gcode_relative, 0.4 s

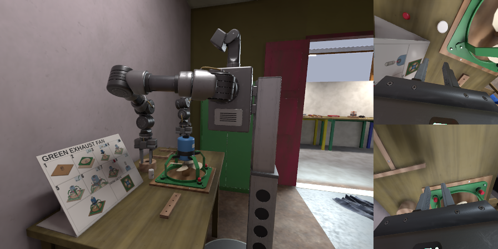R 398 -215 142, -2 7 -100, -99 -11 1, 27. L 462 169 130, -1 4 -100, -97 -25 0, 36. Base. Camera -50 950 459, 34 -93 -14, -94 -34 0

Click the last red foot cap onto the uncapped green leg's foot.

T2 G91 G1 X67.0 Y-44.8 Z3.1 A6.2 B1.6 C-7.4 S35.6
